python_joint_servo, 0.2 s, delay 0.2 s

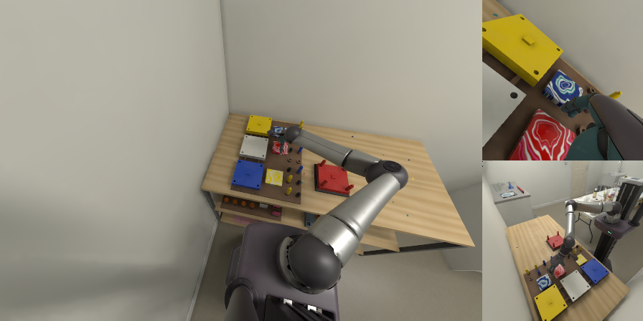R joints 39 87 74 91 58 -54 -115, 658 60 56, 0 0 -100, 100 3 0, 96, tips 15 -9 124, 24 103 125, 7 103 125, -10 41 66, -22 39 60. Torso joints 727. Base. Camera 12 168 800, 54 12 -84, 21 -98 0
arm.servo_j([0.682, 1.526, 1.299, 1.586, 1.009, -0.939, -2.005])
arm.gripper.move(0.096)
arm.move_thumb(0.015, -0.009, 0.124)
arm.move_index(0.024, 0.103, 0.125)
arm.move_middle(0.007, 0.103, 0.125)
arm.move_ring(-0.010, 0.041, 0.066)
arm.move_little(-0.022, 0.039, 0.060)
torso.move(0.727)
base.move(0.000, 0.000, 0.000)

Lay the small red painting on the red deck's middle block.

arm.servo_j([0.669, 1.562, 1.262, 1.571, 0.958, -0.913, -1.971])
arm.gripper.move(0.095)
arm.move_thumb(0.015, -0.006, 0.124)
arm.move_index(0.024, 0.100, 0.125)
arm.move_middle(0.007, 0.100, 0.125)
arm.move_ring(-0.010, 0.041, 0.065)
